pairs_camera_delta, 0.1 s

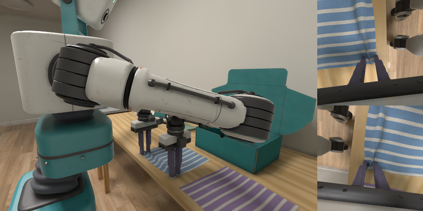R 65 268 650, 0 98 20, 80 -12 59, 22. L -69 233 824, 1 98 20, -79 12 -60, 27. Base. Camera 405, 0 -98 -20

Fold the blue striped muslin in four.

R: position x=+1 y=+3 z=+0 rotation rx=-0.1 ry=+0.0 rz=+0.0 grip=-1 | L: position x=-1 y=+2 z=+1 rotation rx=+0.1 ry=+0.0 rz=+0.0 grip=-5 | base forward=+0 left=+0 turn_left=+0.0
